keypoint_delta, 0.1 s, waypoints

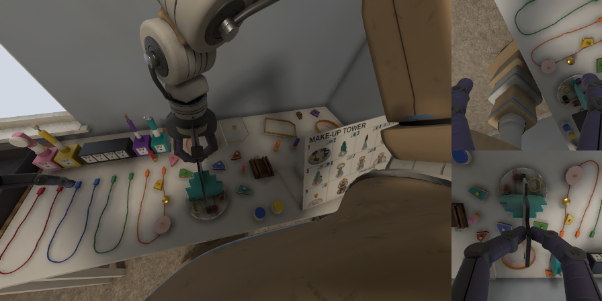R -69 306 218, -6 100 2, -98 -5 -21, 0, tips 0 -6 145, 0 8 146. L -340 288 70, 0 100 0, 20 0 98, 126, tips 0 75 146, 0 -74 147. Base. Head -29 52. Camera 609, 0 79 62, 100 0 0

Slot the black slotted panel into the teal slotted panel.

R499510500503501499503501499t500525484i500460471 L500500499500500500497500501t500500500i500500500 E503499
